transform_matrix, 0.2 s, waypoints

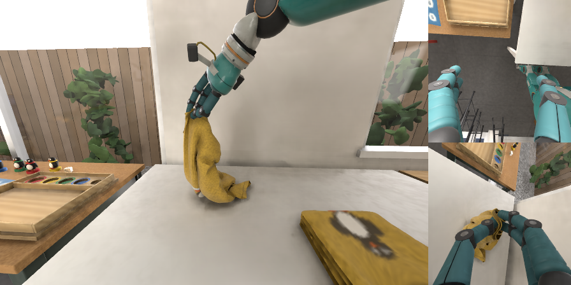R 579 74 284, 40 60 -69, 77 19 61, 0, tips 0 -7 146, 12 5 147, -12 4 147. L 322 466 381, 0 0 -100, 0 -100 0, 126, tips 0 75 145, 12 -74 147, -12 -74 147. Base. Head 3 15. Camera 201 5 306, 96 5 -26, 5 -100 0
right matrix: -0.497 0.770 0.401 0.579 0.777 0.190 0.600 0.074 0.386 0.609 -0.693 0.284; gripper: 0.000; thumb: 0.000 -0.007 0.146; index: 0.012 0.005 0.147; middle: -0.012 0.004 0.147
left matrix: 1.000 -0.001 0.000 0.322 -0.001 -1.000 0.001 0.466 0.000 -0.001 -1.000 0.381; gripper: 0.126; thumb: 0.000 0.075 0.145; index: 0.012 -0.074 0.147; middle: -0.012 -0.074 0.147
base: 0.000 0.000 0.000
head: 0.054 0.261

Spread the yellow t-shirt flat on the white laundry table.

right matrix: -0.448 0.815 0.367 0.559 0.784 0.161 0.600 0.083 0.430 0.557 -0.711 0.262; thumb: 0.000 0.019 0.130; index: 0.012 -0.015 0.136; middle: -0.012 -0.016 0.136
left matrix: 1.000 -0.001 0.000 0.321 -0.001 -1.000 0.001 0.466 0.000 -0.001 -1.000 0.381
